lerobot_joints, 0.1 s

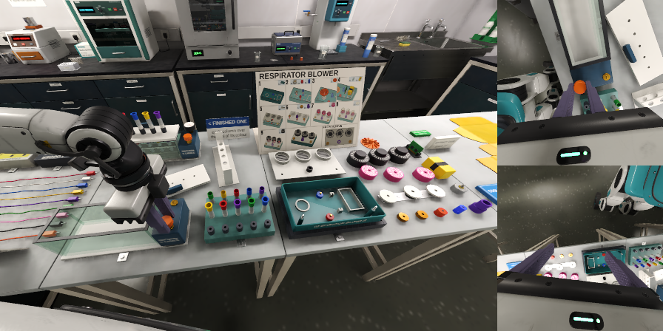R joints 165 69 -128 106 -57 115 -144, 320 -380 367, 0 0 -100, 0 100 0, 128. L joints 118 63 -120 136 -85 78 168, 317 244 112, 0 0 -100, 99 17 0, 28. Torso joints 394. Base. Head 9 46. Camera 150 12 514, 69 11 -71, 16 -99 0
{"right_j1.pos": 164.9, "right_j2.pos": 68.7, "right_j3.pos": -128.2, "right_j4.pos": 106.3, "right_j5.pos": -57.2, "right_j6.pos": 115.2, "right_j7.pos": -143.7, "right_grip.pos": 100, "left_j1.pos": 117.5, "left_j2.pos": 63.5, "left_j3.pos": -119.9, "left_j4.pos": 135.7, "left_j5.pos": -85.0, "left_j6.pos": 78.0, "left_j7.pos": 168.0, "left_grip.pos": 22, "t1.pos": 393.7, "forward.pos": 0.0, "left.pos": 0.0, "turn_left.pos": 0.0, "pan.pos": 9.1, "tilt.pos": 45.6}

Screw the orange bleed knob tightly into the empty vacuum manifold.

{"right_j1.pos": 164.9, "right_j2.pos": 68.7, "right_j3.pos": -128.1, "right_j4.pos": 106.3, "right_j5.pos": -57.2, "right_j6.pos": 115.2, "right_j7.pos": -143.7, "right_grip.pos": 100, "left_j1.pos": 117.1, "left_j2.pos": 63.7, "left_j3.pos": -119.6, "left_j4.pos": 135.7, "left_j5.pos": -85.2, "left_j6.pos": 78.1, "left_j7.pos": 162.2, "left_grip.pos": 19, "t1.pos": 393.6, "forward.pos": 0.0, "left.pos": 0.0, "turn_left.pos": 0.0, "pan.pos": 9.1, "tilt.pos": 45.6}
